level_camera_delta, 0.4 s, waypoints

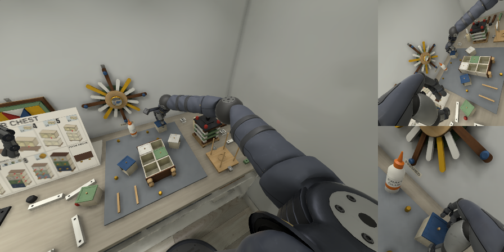R -183 511 612, -1 100 2, -58 -2 81, 42, tips 15 7 125, 15 85 125, 6 44 74, -10 40 66, -22 39 59. L -385 217 143, 0 100 0, -17 0 -99, 23, tips 15 -27 124, 24 -66 126, 7 -66 125, -10 -40 66, -21 -40 59. Base. Head -26 42. Camera 582, 0 66 75, 100 0 0

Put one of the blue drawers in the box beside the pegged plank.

R500500500500500500480t500505500i500493500m500500499r500500500l500500500 L500500500500501500499t500501500r500500500l500500500 B500500500
